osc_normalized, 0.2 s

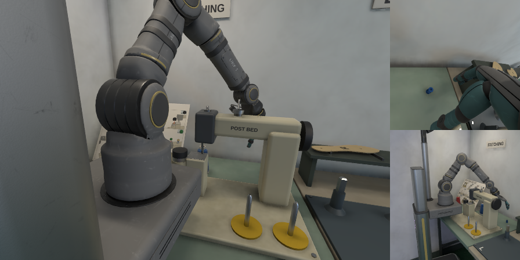R 474 -236 140, 2 4 -100, 67 -75 -2, 81, tips 13 -10 103, 20 85 106, 6 89 105. Base. Camera -214 -215 367, 91 32 -27, 34 -94 2

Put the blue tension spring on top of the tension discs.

[0.064, -0.031, -0.115, -0.013, -0.001, -0.056, -0.57, 0.005, 0.073, -0.005, 0.000, -0.054, 0.001, 0.000, -0.058, 0.000, 0.000, 0.000, 0.000]
